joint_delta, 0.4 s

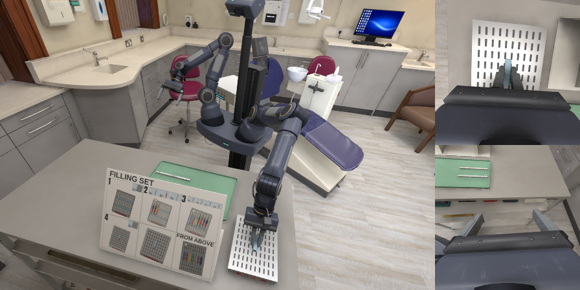R joints 39 -34 -6 141 42 44 75, 297 -301 235, 74 20 -64, 38 -91 15, 110. L joints 37 49 20 63 136 -44 17, 623 511 50, 36 15 -92, 41 -91 1, 14. Torso joints 535. Base. Camera 1024 601 758, -65 -47 -60, -61 79 5

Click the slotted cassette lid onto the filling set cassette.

R499501500501501498499500 L499500497505495508505525 B500500500
